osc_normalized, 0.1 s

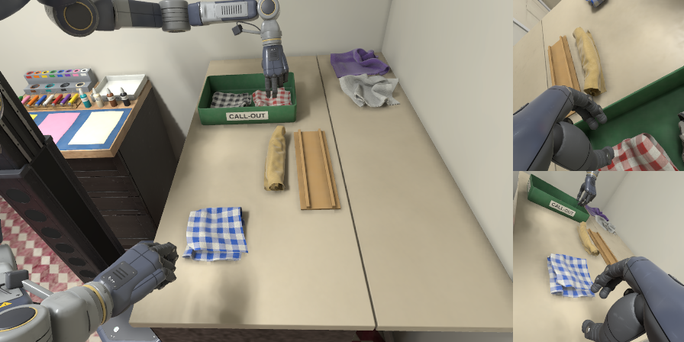R 377 -359 123, 11 34 -93, 52 78 35, 38, tips 15 20 124, 24 73 126, 7 73 125, -10 40 66, -21 39 60. L 576 304 104, -2 17 -99, -13 98 17, 31, tips 15 -24 124, 24 -70 125, 6 -70 125, -10 -41 65, -22 -39 60. Base. Camera 602 -631 641, -8 71 -70, 100 4 -7

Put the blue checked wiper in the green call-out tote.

[0.000, 0.000, 0.000, 0.000, 0.000, 0.000, 0.21, 0.000, 0.000, 0.000, 0.000, 0.000, 0.000, 0.000, 0.000, 0.000, 0.000, 0.000, 0.000, 0.000, 0.000, 0.000, -0.009, -0.031, 0.034, -0.009, 0.000, -0.010, 0.33, 0.000, 0.000, 0.000, 0.000, 0.000, 0.000, 0.000, 0.000, 0.000, 0.000, 0.000, 0.000, 0.000, 0.000, 0.000, 0.000, 0.000, 0.000]
